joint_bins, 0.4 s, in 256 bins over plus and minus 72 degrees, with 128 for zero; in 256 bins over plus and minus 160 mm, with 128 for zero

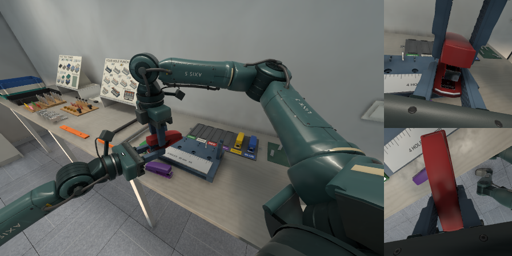R joints 109 32 -92 98 -72 95 -38, 441 -109 1083, -1 1 -100, -97 -25 1, 31. L joints 61 32 -73 112 -110 20 -2, 440 -102 1047, 25 -95 -18, -97 -25 1, 34. Torso joints 393. Base. Camera 107 -44 1340, 72 -41 -55, -49 -87 0

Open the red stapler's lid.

133 132 131 123 131 136 121 60 128 128 128 128 128 128 128 46 128 128 128 128
